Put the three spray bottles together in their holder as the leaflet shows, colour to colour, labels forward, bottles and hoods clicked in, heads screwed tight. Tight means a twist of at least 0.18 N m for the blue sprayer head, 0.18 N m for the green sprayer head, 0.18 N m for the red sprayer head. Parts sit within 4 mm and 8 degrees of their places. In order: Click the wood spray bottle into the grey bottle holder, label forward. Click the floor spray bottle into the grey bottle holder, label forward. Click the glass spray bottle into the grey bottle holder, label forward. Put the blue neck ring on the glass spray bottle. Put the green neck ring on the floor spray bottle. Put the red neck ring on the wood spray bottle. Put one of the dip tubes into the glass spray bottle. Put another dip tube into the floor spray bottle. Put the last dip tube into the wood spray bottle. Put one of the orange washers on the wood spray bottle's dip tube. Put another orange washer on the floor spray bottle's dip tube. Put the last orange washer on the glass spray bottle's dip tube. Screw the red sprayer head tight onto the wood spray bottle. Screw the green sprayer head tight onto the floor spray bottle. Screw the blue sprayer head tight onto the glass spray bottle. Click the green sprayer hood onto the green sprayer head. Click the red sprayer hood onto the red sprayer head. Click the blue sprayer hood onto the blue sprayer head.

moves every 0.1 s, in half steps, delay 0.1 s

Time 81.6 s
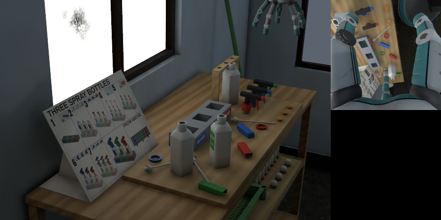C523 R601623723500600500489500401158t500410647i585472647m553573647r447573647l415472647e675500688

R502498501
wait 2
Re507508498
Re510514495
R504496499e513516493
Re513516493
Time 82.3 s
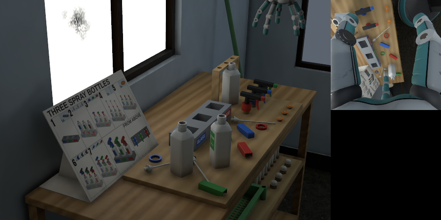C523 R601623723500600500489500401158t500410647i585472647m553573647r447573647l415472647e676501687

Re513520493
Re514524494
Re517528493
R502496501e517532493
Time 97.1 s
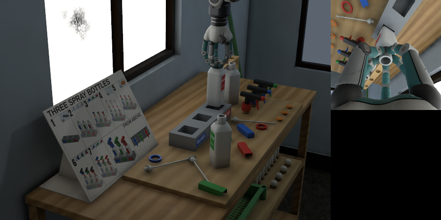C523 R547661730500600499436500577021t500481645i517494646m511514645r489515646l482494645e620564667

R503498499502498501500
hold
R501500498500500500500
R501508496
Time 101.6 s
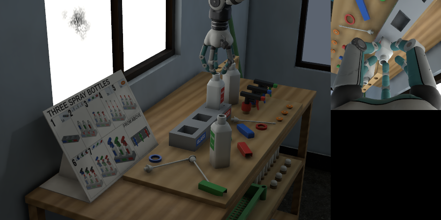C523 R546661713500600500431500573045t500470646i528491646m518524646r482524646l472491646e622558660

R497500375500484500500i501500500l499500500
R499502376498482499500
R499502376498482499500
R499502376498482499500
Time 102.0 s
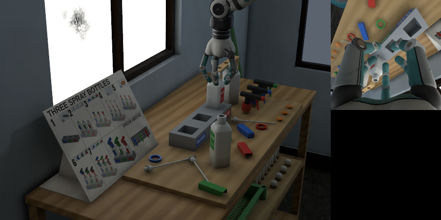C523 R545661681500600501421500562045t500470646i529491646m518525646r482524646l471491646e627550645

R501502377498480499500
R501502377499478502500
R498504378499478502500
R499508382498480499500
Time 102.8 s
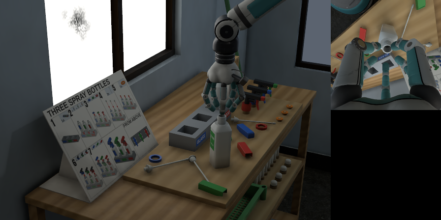C523 R544667638501600501408500540045t500470646i529491646m518525646r482524646l471491646e629547630

hold
hold
hold
R503516503499498502500
R503532505
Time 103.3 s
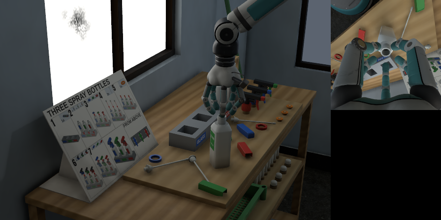C523 R544668637500600500408500540045t500470646i529491646m518525646r482524646l471491646e628547630

R501536503
R502530501
R502518501
hold
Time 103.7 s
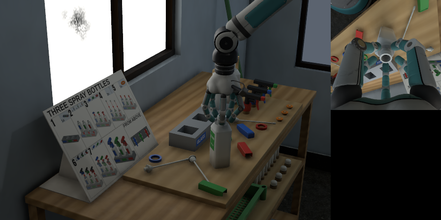C523 R544675638500600500408500539045t500470646i529491646m518525646r482524646l471491646e624549630

hold
Rt500501500i499500500m499499500r501499500l501500500
Rt500505500i495501500m497496500r503496500l504501500
Rt500508500i492502500m495494500r505493500l508502500
Rt500510500i490503500m494492500r507492500l510503500
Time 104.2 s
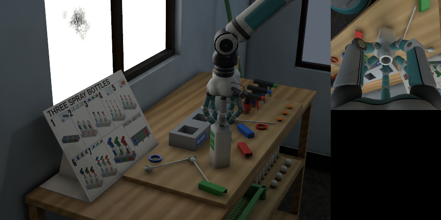C523 R544676638500600500408500539042t500471646i528491646m517523646r483523647l472491646e624550631

Rt500511500i489504500m493491500r507491500l511504500
R504498501t500511500i489504500m493490500r507491500l511504500
Rt500504497i493502496m496494496r505494496l507502496
Rt500512491i483506488m489485487r511485487l517505488
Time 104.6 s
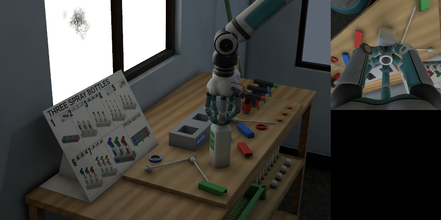C523 R544676638500600500408499539024t500481648i519494648m512516648r488516648l481494648e624549631

Rt500519485i474509479m483477478r517477478l526508479
Rt500519487l525508481
Ri475509482m485478482r515478482l524507483
Rt500518489
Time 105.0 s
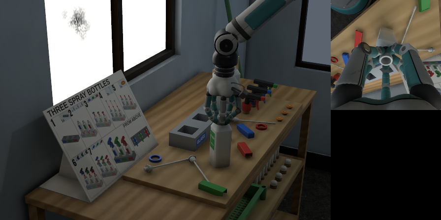C523 R544676638500600500408500539021t500482645i517494645m510515645r490515645l482495645e624550631

Ri476509483
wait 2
R501472509500490500500
R499448523500478500500
R496446547500452500500
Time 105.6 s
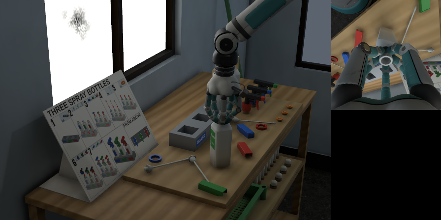C523 R544674638500600500407500536021t500482645i517494645m510515645r490515645l482495645e625549631

R493456571500428500500i476510483m486478483l525506484
R491462583500418500500
R491466583501414498500
R492470581503414499500
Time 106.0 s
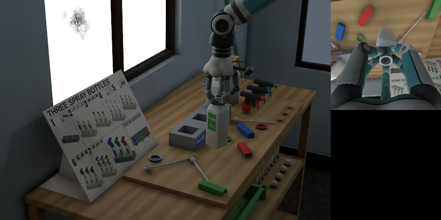C523 R542664652499600500401499489021t500482645i517494646m511515645r490514645l482495645e628548635

R492472581502414501500
R490476581500414500500
R488484580500414500500
R488490580500414500500
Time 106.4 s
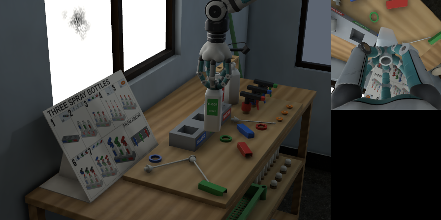C523 R539658670500600500429500430021t500482645i517494646m511515645r489514645l482494645e626550641

R490494581502414501500r515479483l525505484
R487496582501414503500
R487500582500412500500
R488506580500414500500
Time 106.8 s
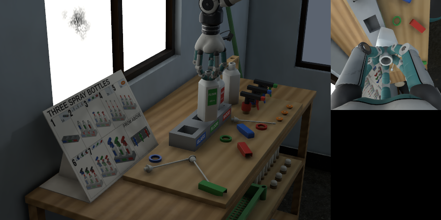C523 R536657688500600500487500401021t500482645i517494646m511515645r489514645l483494645e621554648

R491518562501432503500
R496526541501454503500
R498518518502476501500
R500504506500492500500
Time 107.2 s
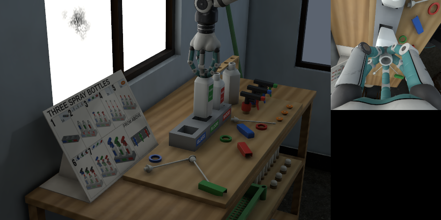C523 R534661702500600499538499407021t500482645i517494646m511515645r489514645l483494645e616560656

hold
hold
R503506499502502501500
R501512496
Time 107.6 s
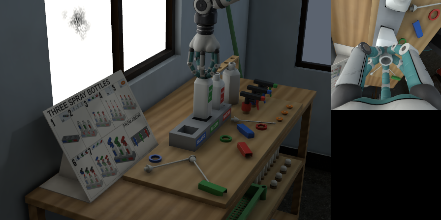C523 R533662703500600499541499409021t500482645i517494646m511515645r489514645l483494645e616561656

R501516496501502498500
R502516501m487477483
R502510501
hold
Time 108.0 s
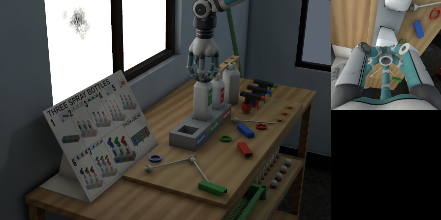C523 R533665702501600500540500408021t500482645i517494646m511515645r490514645l483494645e614562656

hold
R504498501
hold
hold
R502516501
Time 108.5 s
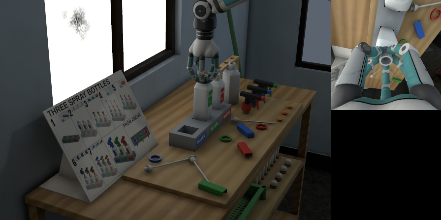C523 R533666702501600500540500408021t500482645i517494646m511515645r490514645l483494645e614562656

R502534501
R502538501
R502534501i476511483r514478484
R504530499
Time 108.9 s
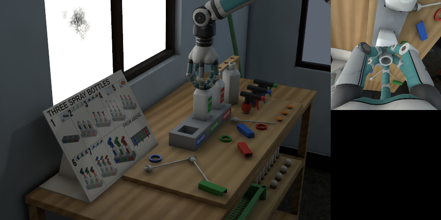C523 R533673703501600500540500408021t500482645i517494646m511515645r490514645l483494645e613564658

R504530499i475509482m484479482r516478482l525508482
R504530499500500500500
R504528499
R503516499
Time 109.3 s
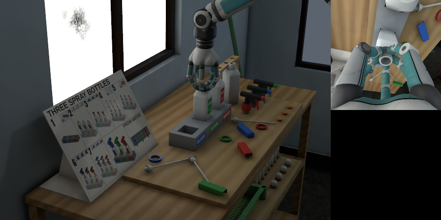C523 R533674703500600501540501408021t500482645i517494645m511515645r490514645l483495645e612565658

R503504499
R503502499
hold
hold
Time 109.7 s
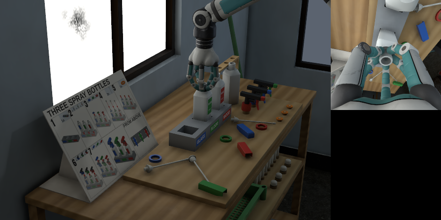C523 R533674703501600501539500408021t500482645i517493645m510515645r490514645l483495645e612565658

R502498501
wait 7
Rt500513493i482507489m489484489r511484489l518505489
Rt500504498i494502497m497495497r504495497l506502497
Rt500499500i501500500m500501500r500501500l499500500
hold
Rt500499500m500500499r499500500
Ri500500499m500500499r499500499l500500499
Rt500499499i501499499m500501499r499501499l499499499
Rr499501500
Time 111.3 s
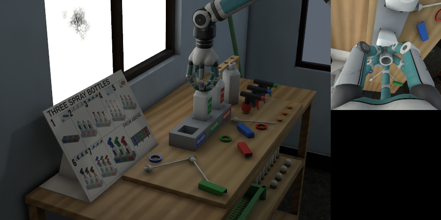C523 R533673703501600500540500408026t500479646i520493645m512517645r488516645l480494645e612565658

R502494501t500499500i501499500m500501500r499501500l498500500
R504480499t500495501i505499501m503504501r496505501l495499501
R504466499t500492501i507498501m505506501r494507501l492497501
R504462499t500493501i507499501l493497501
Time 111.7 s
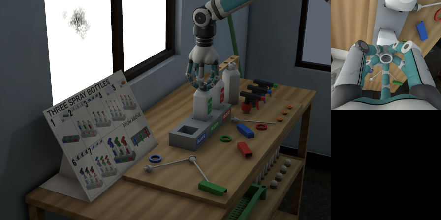C523 R533671703501600500540500408032t500476646i523492646m514520645r486519645l477493645e613564657

R503466499t500495501i505499501m503504501r497504501l495498501
R502478501m502502501
hold
hold
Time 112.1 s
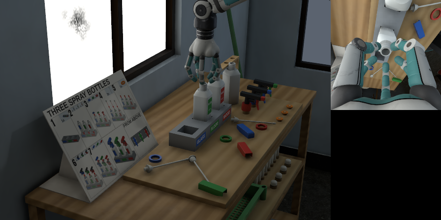C523 R533665702501600500540500408045t500470647i529491647m517525647r482524646l471491646e615562656

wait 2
Rt500499500i502500500m501501500r499501500l498499501
Rt500490503i515495504m506508503r494509503l485495505
Rt500470505i544486503m518524505r482525505l456486504
Rt500456503i567478492m527537503r473537503l433478491
Rt500453497i561480484m528539497r472538497l439480483
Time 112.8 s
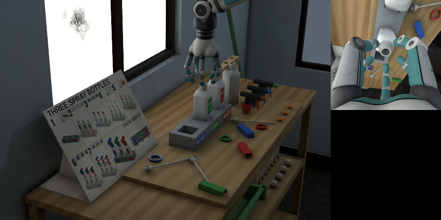C523 R533665702501600500540500408068t500457650i545485651m524533650r476534650l455485652e615562656

Ri536488484m519527494r481526494l458486479
Ri516495490r490514495l479493486
Ri512496490l489496491
Rt500498499i509497493
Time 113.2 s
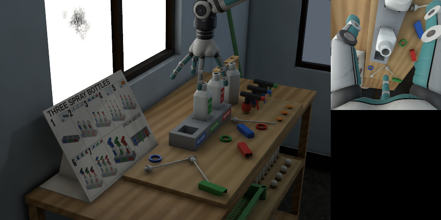C523 R533665702501600500540500408158t500411648i604466637m551571647r449571647l392465633e615562656

R504496501t500506499i506498495m499498500r501498500
R506484508500502500500t500510499m497495500r504495500l499500499
R510476516500504500500t500512500m495493500r506492500
R514478523499506502500t500510500m494492500r506492500
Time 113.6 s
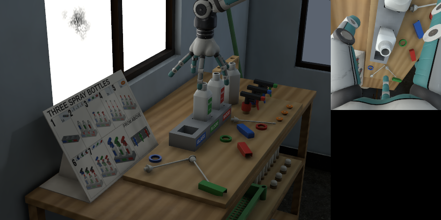C523 R534664703501600500539500408155t500416647i613463629m551570647r449570647l387463629e615562656

R517486526499508502500t500507500m494492500r506492500
R520492531500508500500t500505500m494491500r506492500
R520496531500508500500t500504500m494491500r506491500
R520498531500508500500t500505500m494491500r507491500
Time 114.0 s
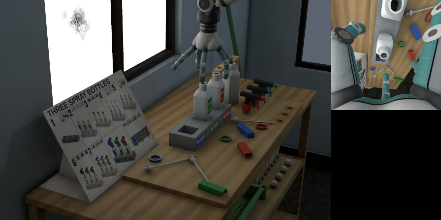C523 R537661709500600500534500406131t500427647i613463629m543560647r457560647l387463629e617561658

R520496531500508500500t500506500m493491500r507491500
R520496531500508500500t500507500m493491500r507491500
R519498533499508502500t500507500m493491500r507491500
R519500533499508502500t500508500m493491500r507490500
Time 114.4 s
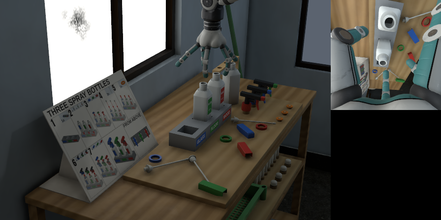C523 R541661716500600500528500404108t500434647i613463629m535549647r465549647l387463629e618561661

R520500531500508500500t500508500m493490500r507490500
R518498531500508500500t500508500m493490500r507490500
R518498531502508501500t500508500m493490500r507490500
R520500531502508501500t500509500m493490500r507490500
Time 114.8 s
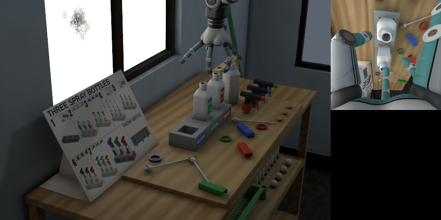C523 R544661723500600499522500402083t500444647i613463629m527538647r473537647l387463629e620562664

R520500529500508500500t500510500m493491500r507491500
R520500531500510500500t500511500m493491500r507491500
R520498531499508502500t500511500m497495500r503495500
R520498531499508502500t500511500m497495500r503495500
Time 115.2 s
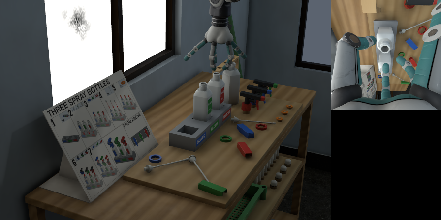C523 R549661731499600500514500401054t500458647i613463629m518526647r482525647l387463629e621563668

R520500531502508501500t500511500
R518500531502508501500t500506499m499499499r501499499
R518500531500508500500t500506497i499500501m495494497r504494497l502501502
R520500531500508500500t500502500i500500499m499499500r501500500l500500501
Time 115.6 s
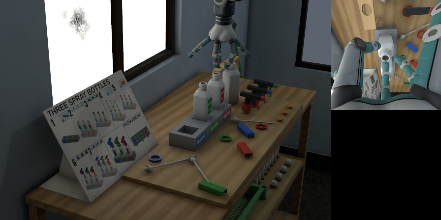C523 R552661737498600500509500400042t500469647i613463629m516522647r484522647l387463629e622564670

R520500529499508502500t500500501m500500501
R520498529501508503500t500507498i499501501m497496498r503495498l503501502
R520498531502508501500t500517492i497501502m491488493r508488493l505502504
R518500531502508501500t500501501i503499497m501501501r499501501l498499498
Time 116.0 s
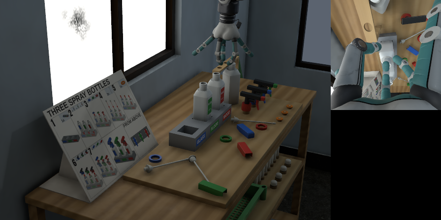C523 R556662745498600500502501400031t500475645i609465633m513518645r487518645l391465633e624566674

R518500531499508502500i504499496m504505503r496506503l496499497
R518498529499506502500i508497493l497499497
R520500529501506503500l496499496
R520500531501508503500i504499496l497499497
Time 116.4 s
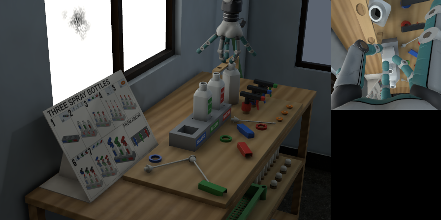C523 R560662751497600500497500400034t500474647i609465633m514520646r485520646l390464632e625567677

R518500531501508503500i503499497
R518502529501508503500
R518502529503508503500
R518502531503506503500
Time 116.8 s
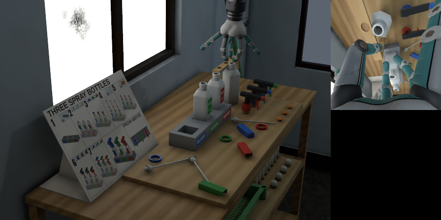C523 R563663758495600501491501400037t500473647i611464631m515521647r485521647l388464629e626569680

R518504531501506503500
R518506529501508504500
R517510526503506505500
R512516521503504503500
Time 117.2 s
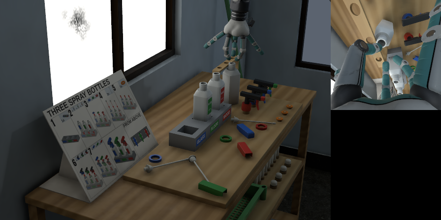C523 R567664765493600503486502401037t500473647i612464630m515521647r485521647l387464629e628571683

R507520513
R503514505502502501500
hold
hold
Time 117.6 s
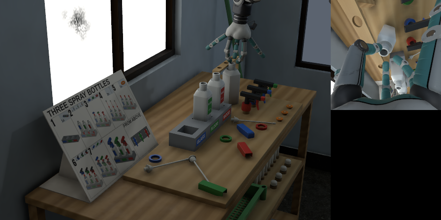C523 R568668769491600504483503401037t500473647i612464630m515521647r485521647l387464629e628573685

R503496499
hold
hold
R501498496
hold
